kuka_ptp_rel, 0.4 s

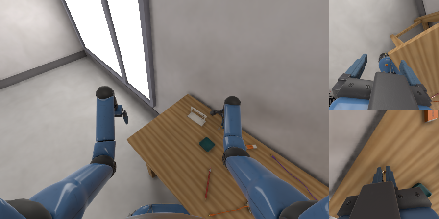R joints 15 33 60 -8 -91 73, 612 -385 44, 1 -14 -99, -100 -5 0, 13. L joints 7 27 88 0 -115 -7, 576 274 140, 0 0 -100, 0 -100 0, 94. Torso joints 705. Base. Camera 107 0 826, 63 0 -78, 0 -100 0

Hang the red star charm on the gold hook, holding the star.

R: PTP_REL {A1 -4.94, A2 -6.43, A3 13.90, A4 -0.30, A5 -5.24, A6 -14.31}
R: GRIP(11.9)
